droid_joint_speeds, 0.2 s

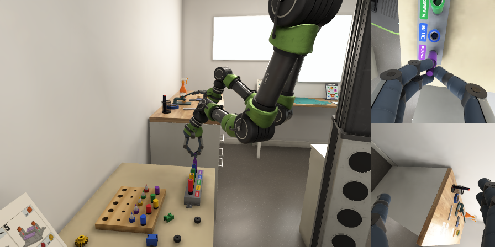R joints 18 3 121 0 -107 0, 569 -374 320, 80 -25 -55, 52 -16 84, 126, tips 0 -75 146, 12 74 147, -12 74 147. L joints -44 17 79 -33 -79 -117, 485 -98 135, -6 0 -100, 95 30 -5, 0, tips 0 8 145, 12 -9 147, -12 -5 146. Torso joints 755. Base. Camera 73 889 594, 40 -87 -28, -91 -42 0

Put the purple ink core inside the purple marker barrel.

[0.00, 0.00, 0.00, 0.00, 0.00, 0.00, 0.00, 0.000, 0.000, 0.000, 0.000, 0.000, 0.000, 0.000, 0.000, 0.000, 0.00, 0.00, -0.10, -0.01, 0.08, 0.06, 1.00, 0.000, 0.000, 0.000, 0.000, 0.000, 0.000, 0.000, 0.000, 0.000, 0.000, 0.000, 0.000, 0.00]
